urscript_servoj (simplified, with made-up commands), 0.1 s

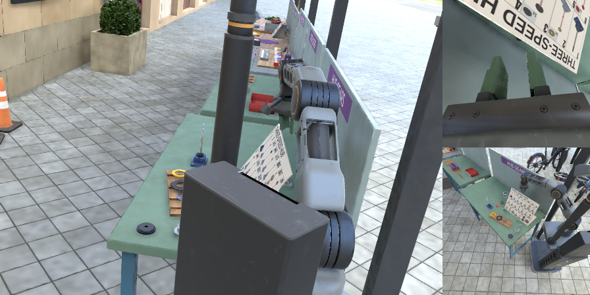R joints -48 42 55 -9 74 45, 485 430 1164, 22 1 -97, -8 100 -1, 28. Torso joints 578. Base. Camera -630 -392 1617, 66 66 -37, 73 -67 11
servoj([-0.8398, 0.7336, 0.9564, -0.1642, 1.2951, 0.7911])
rq_move(178)
set_torso([0.578])
set_base([0.000, 0.000, 0.0000])

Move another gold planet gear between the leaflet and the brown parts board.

servoj([-0.7504, 0.7987, 0.9091, -0.1227, 1.2433, 0.5494])
set_base([0.000, 0.000, -0.0001])
